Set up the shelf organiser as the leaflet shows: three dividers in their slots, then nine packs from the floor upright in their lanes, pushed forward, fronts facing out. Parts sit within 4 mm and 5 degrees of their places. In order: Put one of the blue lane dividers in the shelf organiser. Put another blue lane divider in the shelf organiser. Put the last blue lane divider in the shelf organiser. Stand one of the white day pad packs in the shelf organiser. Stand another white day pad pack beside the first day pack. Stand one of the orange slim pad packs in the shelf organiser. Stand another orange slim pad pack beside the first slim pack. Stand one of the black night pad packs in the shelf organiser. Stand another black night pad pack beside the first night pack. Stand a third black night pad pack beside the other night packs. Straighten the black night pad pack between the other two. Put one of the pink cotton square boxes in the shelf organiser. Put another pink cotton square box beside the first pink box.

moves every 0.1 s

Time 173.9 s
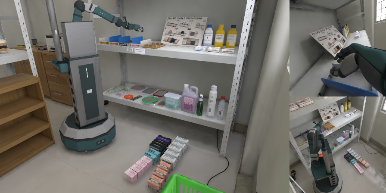C523 R489538765544548576588496452032t515523624i524570625m506570625e363483709

R502499501
hold
hold
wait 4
B499500498
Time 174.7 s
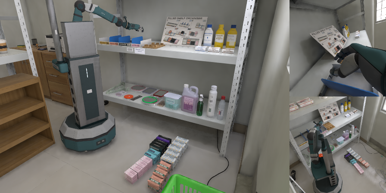C523 R489538765544548576588496452032t515523624i524570625m506570625e364483709

B494500490
B487500479
R501500498 B480501468
B474501458
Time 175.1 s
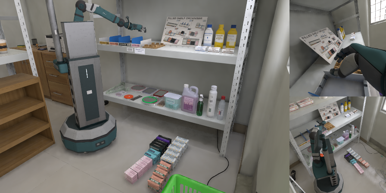C523 R498538749549548572584495446032t515523624i524570625m506570625e368483705

R501500499 B468501450
B463502442
B458503433
B454503428
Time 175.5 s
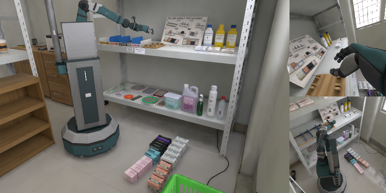C523 R516538707562549562573495432032t515523624i524570625m506570625e379483688

R500499499 B452503425
B450504421
B450504419
B450504421
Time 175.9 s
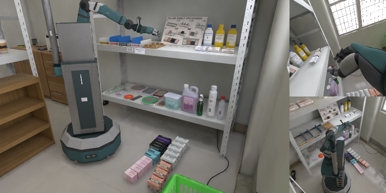C523 R527538650574549546555496416032t515523624i524570625m506570625e389483664

R499500500 B450504422
B452504425
B455503431
B459503437
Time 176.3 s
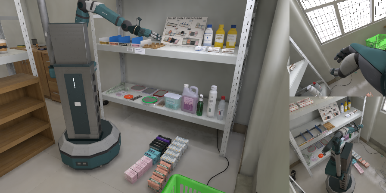C523 R525538595583549529535495406032t515523624i524570625m506570625e394483638

B464502443
B469502451
R500499501 B475501461
R500500501 B481501471
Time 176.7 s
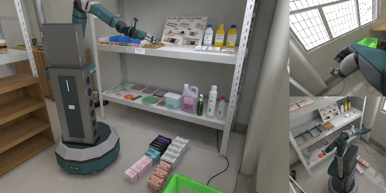C523 R517537562586548517522496403032t515523624i524570625m506570625e393483621

B488501481
R500500501 B495501490
R500499502 B501501493
B506501486
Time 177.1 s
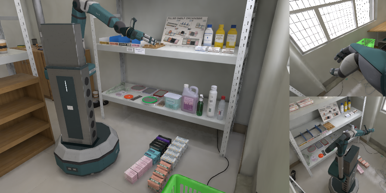C523 R516537556586548515519496402032t515523624i524570625m506570625e393483618

R500500500 B511500475
R500501499 B516500464
B521500454
R499500500 B525499445
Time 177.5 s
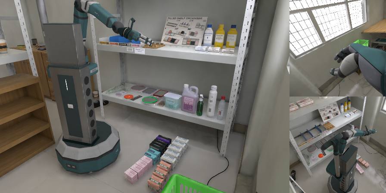C523 R510538548587548506509496400032t515523624i524570625m506570625e394483621

B528499436
B531498429
R500500499 B534498423
B536497419
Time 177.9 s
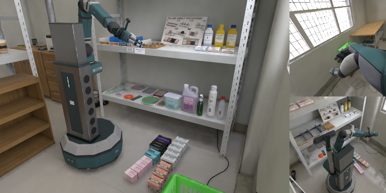C523 R498538534587548488489495401032t515523624i524570625m506570625e399483629

B537497416
B538497414
B539497415
B539496415
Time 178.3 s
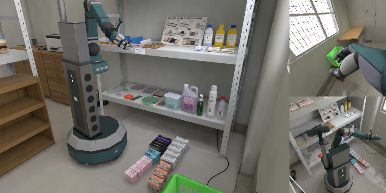C523 R479538521581548467465495407032t515523624i524570625m506570625e406483637

B538496418
B536497423
B533497430
B531497434
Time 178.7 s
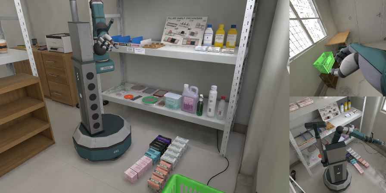C523 R459538513571549450445495417032t515523624i524570625m506570625e414483642

B528498442
R500500500 B524498451
B519498460
B515499469
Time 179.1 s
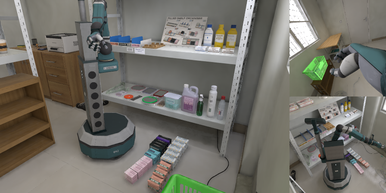C523 R446538510564548440433495426032t515523624i524570625m506570625e421483645

R500500500 B511499480
R501500500 B506499489
R501500500
hold
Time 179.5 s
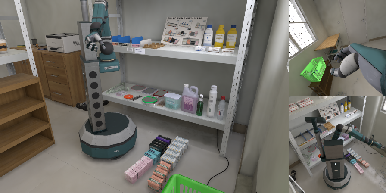C523 R444538510562548438432496427032t515523624i524570625m506570625e423483646

hold
B500500500
R500503500e500503500
R500509500e500509500
R500515500e500515500
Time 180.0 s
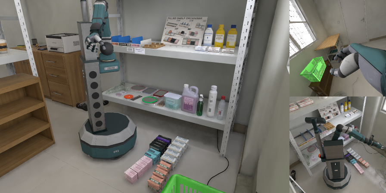C523 R445539510562548439432496427032t515523624i524570625m506570625e423484645

R500519500e500519500
R500524500e500521499
R500526500e500522498
R500523500e500521499
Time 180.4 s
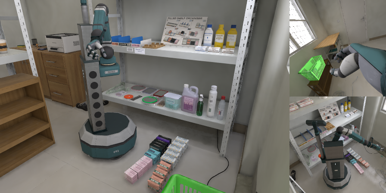C523 R445549510562549439432496427032t515523624i524570625m506570625e423493645

R500520500e500521500
R500520500e500521500
R500521500e500521500
R500521500e500521500
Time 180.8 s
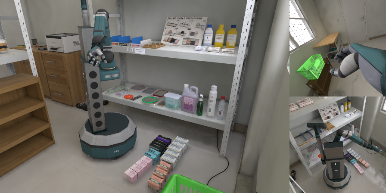C523 R445559510562548438432496427032t515523624i524570625m506570625e423502645

R500521500e500521500
R500519500e500521501
R500521500e500521500
R500520500e500521500
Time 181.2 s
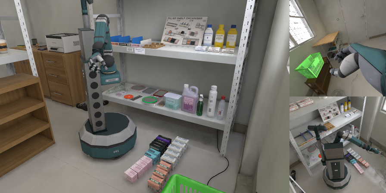C523 R444567510562548438432496427032t515523624i524570625m506570625e423511645

R500520500e500521500
R500520500e500521500
R500521500e500521500
R500520500e500521501
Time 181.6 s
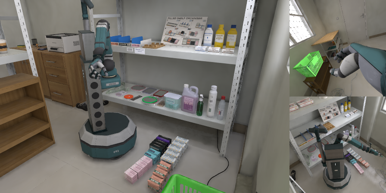C523 R444576510562548438432496427032t515523624i524570625m506570625e423520645

R500515500e500521502
R500509500e500514502
hold
hold
